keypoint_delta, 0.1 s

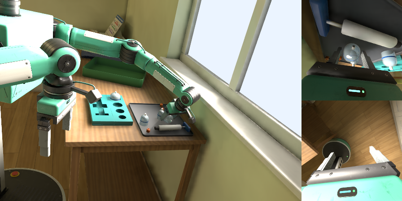R -169 392 554, 0 100 0, -11 0 -99, 110. L 199 599 1159, -27 83 48, -87 0 -49, 63. Base. Camera 633, 7 41 91, 98 -18 0

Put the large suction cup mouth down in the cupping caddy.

R500500500499500501499499501 L500504500501500501501500501 B500500500
